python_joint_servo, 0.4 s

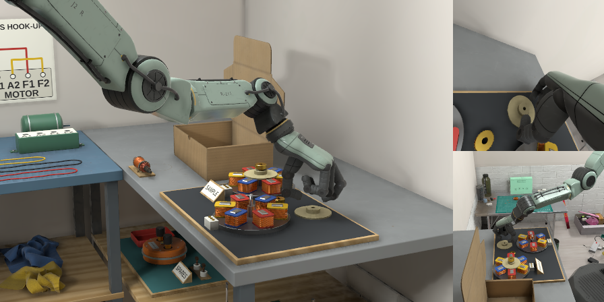R joints -5 38 46 -35 -70 71, 774 -43 40, -1 0 -100, 53 -85 -1, 25, tips 22 25 129, 22 87 130, 8 53 90, -14 48 80. Torso joints 724. Camera -393 -1033 550, 66 71 -25, 73 -68 0
arm.servo_j([-0.081, 0.665, 0.805, -0.603, -1.213, 1.235])
arm.gripper.move(0.025)
arm.move_thumb(0.022, 0.025, 0.129)
arm.move_index(0.022, 0.087, 0.130)
arm.move_middle(0.008, 0.053, 0.090)
arm.move_ring(-0.014, 0.048, 0.080)
torso.move(0.724)

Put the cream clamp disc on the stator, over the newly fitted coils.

arm.servo_j([-0.075, 0.674, 0.739, -0.616, -1.138, 1.238])
arm.gripper.move(0.026)
arm.move_ring(-0.013, 0.048, 0.081)
